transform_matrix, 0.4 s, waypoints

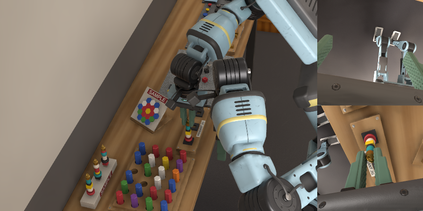R 517 79 922, -1 0 -100, 100 -7 -1, 13. L 355 293 1093, 0 0 -100, 0 -100 0, 110. Base. Camera 187 1230 2040, 26 -71 -66, -95 -30 -5
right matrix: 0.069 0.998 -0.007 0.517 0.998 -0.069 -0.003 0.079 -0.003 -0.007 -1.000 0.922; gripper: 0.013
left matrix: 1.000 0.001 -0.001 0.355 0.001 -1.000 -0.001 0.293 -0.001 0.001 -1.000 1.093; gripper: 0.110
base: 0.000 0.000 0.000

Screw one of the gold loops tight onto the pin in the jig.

right matrix: 0.072 0.997 -0.005 0.517 0.997 -0.072 0.000 0.079 -0.001 -0.005 -1.000 0.922; gripper: 0.023
left matrix: 1.000 0.001 0.000 0.355 0.001 -1.000 -0.002 0.293 0.000 0.002 -1.000 1.093
